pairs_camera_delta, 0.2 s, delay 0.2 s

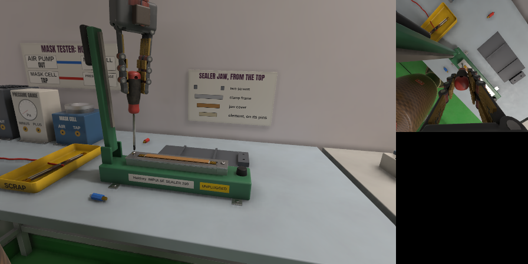R -155 -115 515, -9 95 31, 76 -13 64, 31. Base. Camera 296, 3 -96 -29

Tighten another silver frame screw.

position x=+3 y=+0 z=+1 rotation rx=+5.3 ry=-53.9 rz=-17.2 grip=-31 | base forward=+0 left=+0 turn_left=+0.0
